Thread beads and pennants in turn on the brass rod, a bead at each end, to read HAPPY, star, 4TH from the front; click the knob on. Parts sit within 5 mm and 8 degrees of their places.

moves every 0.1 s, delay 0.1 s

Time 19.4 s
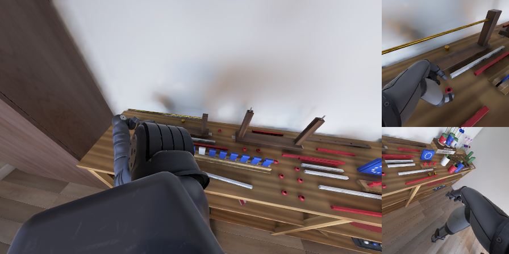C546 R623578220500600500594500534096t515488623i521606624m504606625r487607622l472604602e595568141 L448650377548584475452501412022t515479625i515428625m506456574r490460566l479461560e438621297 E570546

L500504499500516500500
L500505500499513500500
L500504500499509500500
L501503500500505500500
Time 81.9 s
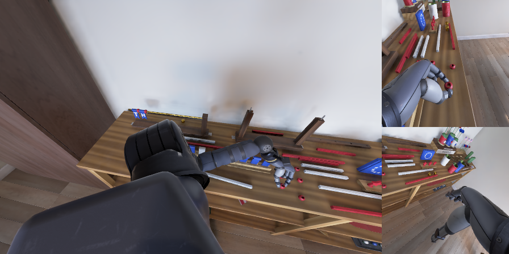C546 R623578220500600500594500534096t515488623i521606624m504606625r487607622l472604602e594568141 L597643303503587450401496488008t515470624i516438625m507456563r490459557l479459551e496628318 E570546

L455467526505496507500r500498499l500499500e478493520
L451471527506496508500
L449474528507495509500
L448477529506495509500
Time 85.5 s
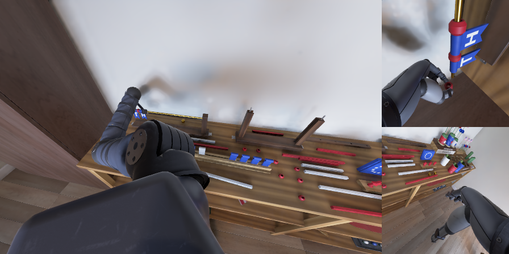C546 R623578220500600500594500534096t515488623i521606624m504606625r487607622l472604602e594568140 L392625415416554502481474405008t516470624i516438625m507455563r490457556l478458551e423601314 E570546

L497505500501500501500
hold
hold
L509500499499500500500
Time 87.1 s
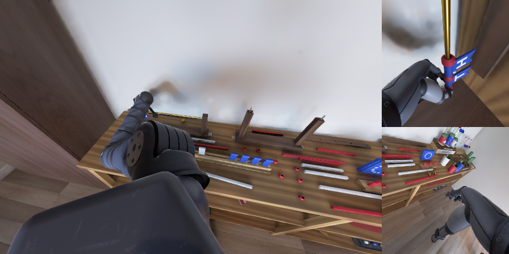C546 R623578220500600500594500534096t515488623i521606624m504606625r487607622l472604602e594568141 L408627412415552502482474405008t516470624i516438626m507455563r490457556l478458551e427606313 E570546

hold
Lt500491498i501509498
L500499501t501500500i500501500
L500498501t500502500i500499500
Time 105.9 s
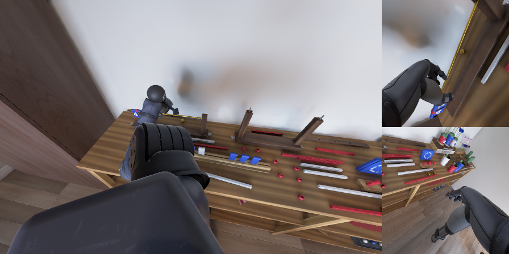C546 R623578220500600500594500534096t515488623i521606624m504606625r487607622l472604602e595568141 L463619388460591511449488415022t515478625i515427626m506456573r490460565l479460559e441620308 E570546

L559506474491511493500m500500501
L558505474491510493500e502496513
L557505474491510493500e485483518
L556506473490510493500e481477523
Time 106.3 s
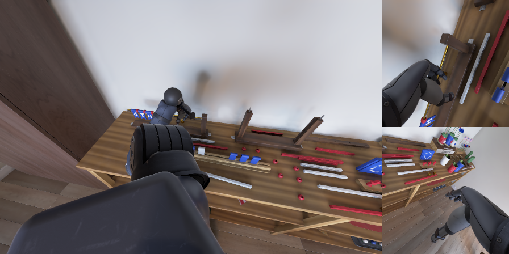C546 R623578220500600500594500534096t515488623i521606624m504606625r487607622l472604602e594568141 L492621374471596504433483428022t515478625i515427626m506456574r490459566l479461560e442618313 E570546

L556506472490510493500e489478527
L557506470489509492500e502486525
L557507469489509491500e516498520
L556506469490508491500
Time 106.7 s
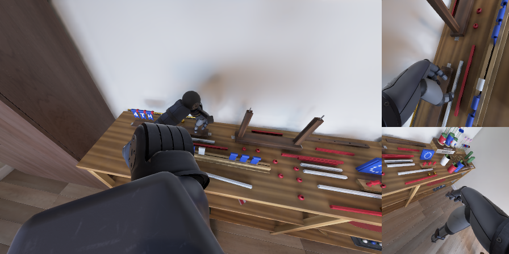C546 R623578220500600500594500534096t515488623i521606624m504606625r487607622l472604602e595568141 L517625360481598493421480441022t515478625i515427626m506456574r490459566l479461560e443613324 E570546

L555506469490508491500
L555506468490508490500
L554507468490507490500
L554507467490507491500
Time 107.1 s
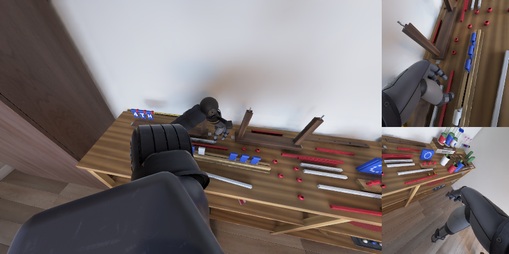C546 R623578220500600500594500534096t515488623i521606624m504606625r487607622l472604602e595568141 L541627345492598480413483454022t515478625i515427626m506456574r490459566l479461560e457617329 E570546

L555508466491507491500e538515497
L555509466492507491500e539516492
L554509466492506492500e539515490
L554509466492506492500e540513488
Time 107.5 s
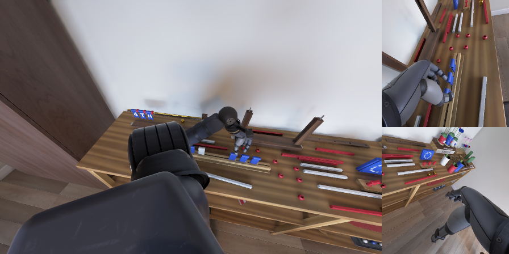C546 R623578220500600500594500534096t515488623i521606624m504606625r487607622l472604602e594568141 L565631330500595468407488466022t515478625i515427626m506456574r490459566l479461560e474623327 E570546

L554510466493507493500e540511486
L554512467493507494500e541509484
L555513467493506494500
L555514466494506494500
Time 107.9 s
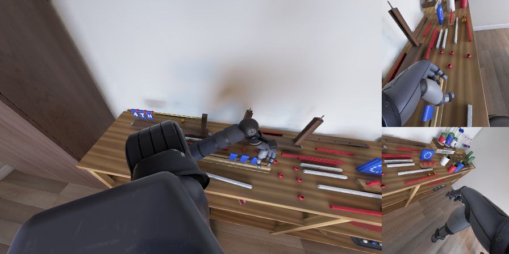C546 R623578220500600500594500534096t515488623i521606624m504606625r487607622l472604602e594568141 L588636314504590457403493477022t515478625i515427626m506456574r490459566l479461560e492627320 E570546

L553515467494506495500
L550517469495506495500
L547519471495505496500
L540518475496504497500
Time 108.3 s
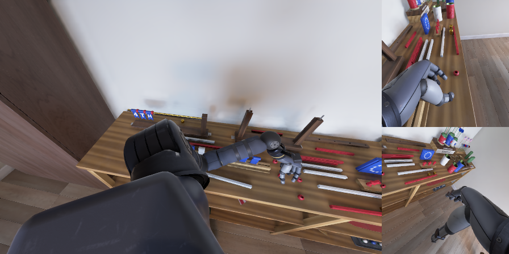C546 R623579220500600500594500534096t515488623i521606624m504606625r487607622l472604602e594568141 L610643300504586449401497487022t515478625i515427626m506456574r490459566l479461560e509627313 E570546

L533516480497503497500e522493497
L524515485498502497500e515493502
L516513491498501498500e511495502
L509508496499501499500e506497502
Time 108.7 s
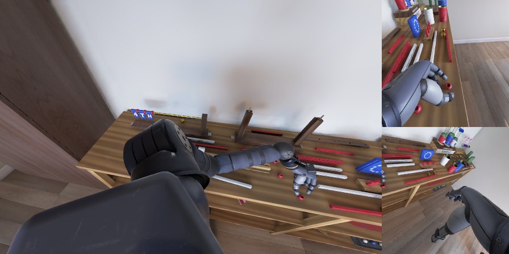C546 R623578220500600500594500534096t515488623i521606624m504606625r487607622l472604602e594568141 L621649292505584446400500492022t515478625i515427626m506456574r490459566l479461560e517624312 E570546

hold
hold
hold
L501506500
L503513500
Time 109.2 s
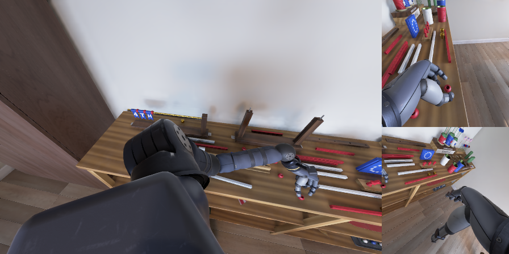C546 R623578220500600500594500534096t515488623i521606624m504606625r487607622l472604602e594568141 L622650292505584446400500492022t515478625i515427626m506456574r490459566l479461560e517623312 E570546

L504516500500499500500e501498502
L504516500e501496507
L502513501e501498505
L500509501
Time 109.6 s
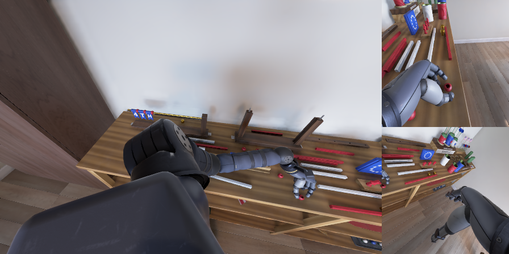C546 R623579220500600500594500534096t515488623i521606624m504606625r487607622l472604602e594568141 L624656292505584446400500491022t515478625i515427626m506456574r490459566l479461560e518623313 E570546

L500505500
hold
hold
L500500500t500495500i500506500
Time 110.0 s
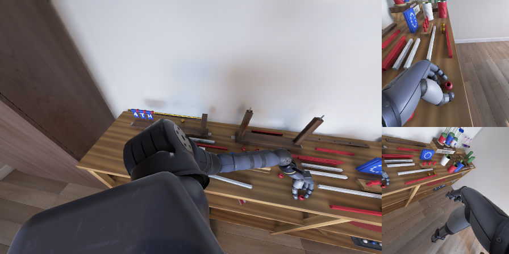C546 R624578220500600500594500534096t515488623i521606624m504606625r487607622l472604602e595568141 L624659293505584446400500491022t515478625i515427626m506456574r490459566l479461560e518623313 E570546

L500499499t500494500i500507500
Li500507500
L500499500t500494500i500507500
Lt500495500i501507500
